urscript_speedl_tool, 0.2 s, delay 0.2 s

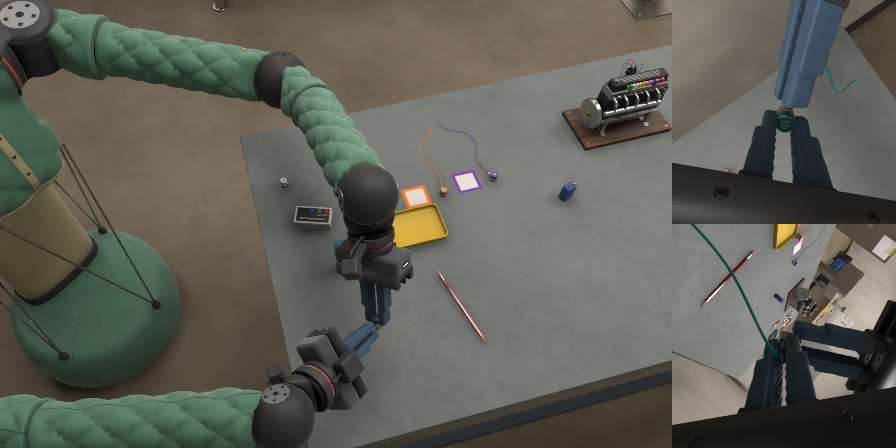R 21 878 352, 57 39 72, -43 -60 67, 5. L 37 874 383, 7 85 -51, -82 34 46, 14. Camera 1108, -3 84 54, 100 3 0

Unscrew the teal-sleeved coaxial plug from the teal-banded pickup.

speedl(in_tool([0.001, -0.002, 0.005, -0.01, 0.02, -2.05]), a=5) # right
rq_move(241) # right
speedl(in_tool([0.000, 0.000, 0.000, 0.00, 0.00, 0.00]), a=5) # left
rq_move(255) # left
